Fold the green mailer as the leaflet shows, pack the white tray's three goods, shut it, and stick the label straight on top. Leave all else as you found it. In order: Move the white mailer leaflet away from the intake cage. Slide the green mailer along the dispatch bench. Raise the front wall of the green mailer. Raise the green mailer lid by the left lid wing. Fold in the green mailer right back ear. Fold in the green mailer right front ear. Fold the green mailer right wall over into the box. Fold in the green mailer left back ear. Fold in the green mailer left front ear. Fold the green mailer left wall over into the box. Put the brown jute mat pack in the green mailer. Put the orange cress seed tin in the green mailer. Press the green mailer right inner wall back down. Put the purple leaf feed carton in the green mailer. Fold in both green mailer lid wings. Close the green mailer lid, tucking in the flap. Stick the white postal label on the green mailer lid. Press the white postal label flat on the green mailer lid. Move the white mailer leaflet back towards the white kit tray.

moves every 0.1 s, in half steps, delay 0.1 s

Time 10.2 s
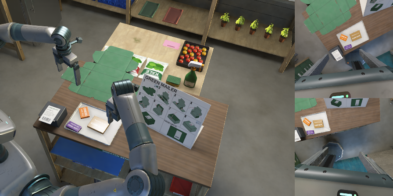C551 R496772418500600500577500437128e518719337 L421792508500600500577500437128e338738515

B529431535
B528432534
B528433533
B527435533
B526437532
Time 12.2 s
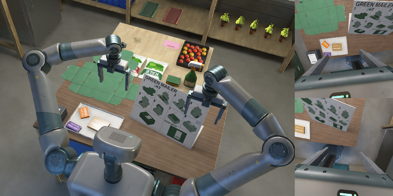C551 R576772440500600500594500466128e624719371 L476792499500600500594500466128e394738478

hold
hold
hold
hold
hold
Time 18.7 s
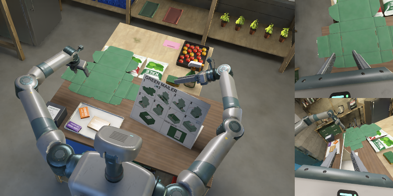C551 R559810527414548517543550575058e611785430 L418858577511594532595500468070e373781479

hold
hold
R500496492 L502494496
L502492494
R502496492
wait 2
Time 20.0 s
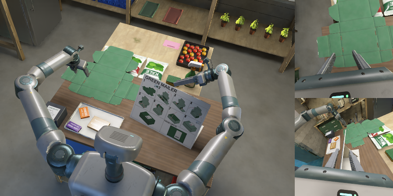C551 R558815524418557510544550575027e610785431 L418857577511594532595500468070e373781479

R484560465e510522492
R491542474
hold
R498508490
R498502494500500500476
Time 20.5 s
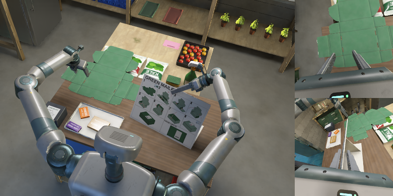C551 R555825519421561506544550575024e613787429 L418857576511594532595500468070e373781479

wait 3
R502498496
hold
hold
R502452496
R508410496500504500500
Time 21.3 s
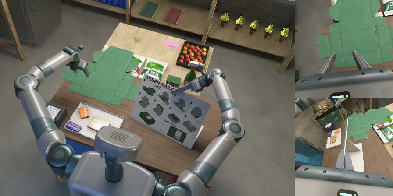C551 R555825519421561506544550575003e613787429 L418857577511594532595500468070e373781479

R535396486500520500500e537444468
R569418475500540500500
R604458463500560502500
R628488456500572502500
R640508453500576502500e612498342
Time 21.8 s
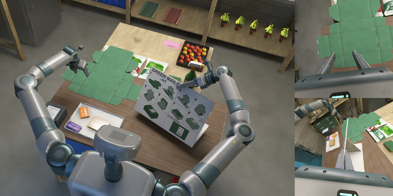C551 R565811516425562523560549563003e629780412 L418857576511594532595500468070e373781479

R642514451498578502500e596490339 L502498498
R640516451498578502500
R638518449498578502500
R634526449498576502500
R624534454500570502500e535484388
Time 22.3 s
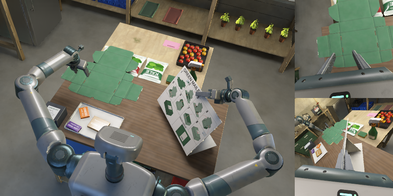C551 R592815507447561559584549524003e645778380 L418857576511594532595500468070e373781479

R588548466500550502500
R549556478
R519548489
R506530496498504502500
R502510496
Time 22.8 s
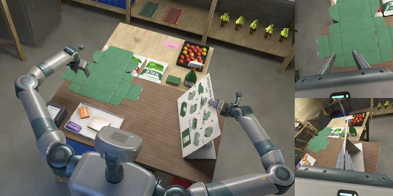C551 R606825502465561571587549501003e647778370 L419857576511594532595500468070e373781479

R500500496
hold
hold
hold
R498500498500500500531 L544500466500528502500
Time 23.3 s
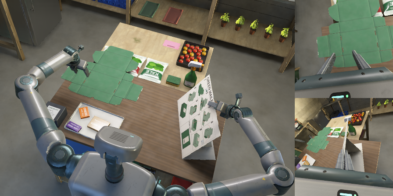C551 R607825502465561571587550500003e647778370 L419857576511594532595500468070e373781479

L589504434500554504503e496496496
L625506404500576506500e496496496
R502494498 L639504393500586506503e506494504
R514476497 L645506389498590506500
R526454499 L647506389498590506500
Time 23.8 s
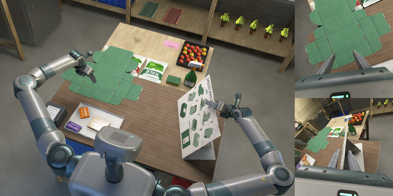C551 R606825502465561571587550500034e647779370 L437858563519594527575503434075e372780478

R536436498e498478502 L647508389498590506500
R538424498 L647506387498590506503
R536402498 L647508387498592506500e562502535
R524386501500500498510 L647508387498592506500e576500540
R483402517496504494500 L645506389498590506500
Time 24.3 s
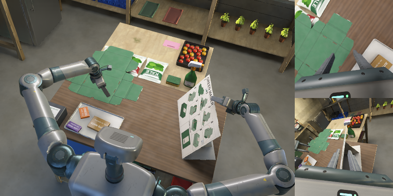C551 R613812502465561571587550500034e647773369 L465860541526596512524505403078e381781484

R436440533489506488516 L639506393498586506500
R392490551485510483500 L618504408498574504500
R369530562485510481511 L593504427498558504503
R359558567485512479500e438448631 L558504451498538502500
R357574567485512479511e425454642 L535500472500522500500
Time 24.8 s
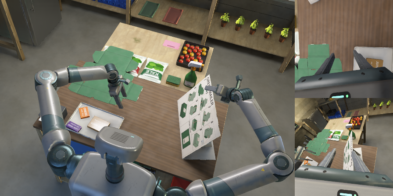C551 R599806510473569567590542492066e641763386 L489861523525597498473504404081e396782490

R361582567485512477500e411462650 L515498485
R365590569485512479511e399476653
R369598568485512479500 L500498496500502500500
R373604568485512479511
R375606568485512479500
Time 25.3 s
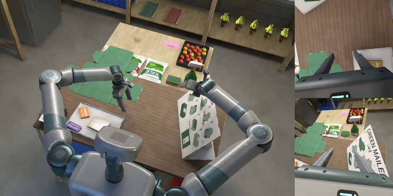C551 R573823524489579560594527481099e622758414 L492862521524597496466504406081e398782490

R377608568485510479511e355530643
R379610566485510481500e344536634 L500498498
R381610566485510481510
R381608566485512481500
R385604564487510481506
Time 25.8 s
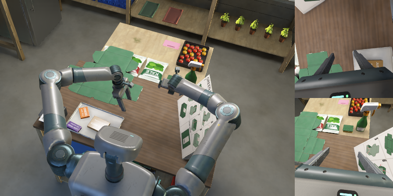C551 R550845539504586551595512472120e593765440 L492862521524597496466504406081e398782490

R399588555489508485500
R420568542491506486500
R449542524
R473522511
R490508504500502498500
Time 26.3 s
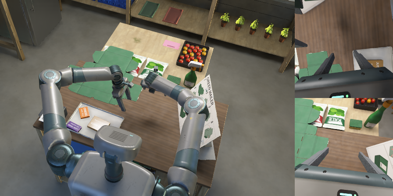C551 R533860548515588544594500467126e570776451 L491862521524597496466504406081e398782490

R498502500
hold
hold
hold
hold
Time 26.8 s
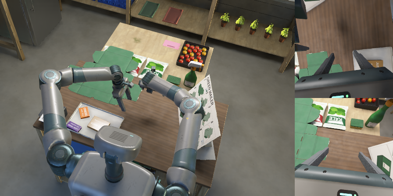C551 R532861549516588544594500466126e568777452 L492862521524597496466504406081e398782490

B500501500
B501506500
B503515500
B505526501
B507537501
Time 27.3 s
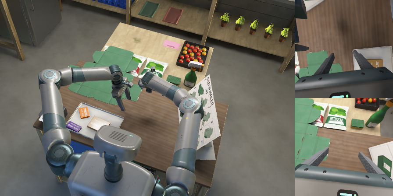C551 R529860551516588544594500466126e563777455 L489861522524597496466504406081e393782493

B509547501
B510554501
B511559502
B512563502
B512565502
